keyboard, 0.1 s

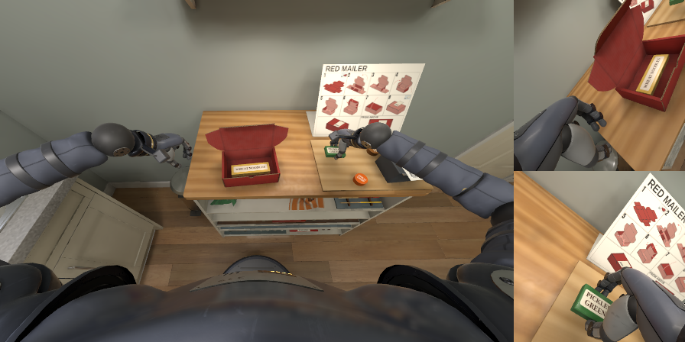R 320 542 447, 0 100 1, 6 0 100, 43, tips 15 17 124, 24 75 125, 7 75 125, -10 40 59, -21 40 53. L -256 473 350, 0 100 0, -41 0 -91, 26, tips 15 -26 125, 24 -67 125, 6 -68 125, -10 -40 66, -22 -39 60. Base. Head 0 57. Camera 1496, 0 84 54, 100 0 0

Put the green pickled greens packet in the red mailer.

R> a13 r9 s5 q1 x15 ring 0 0 -1
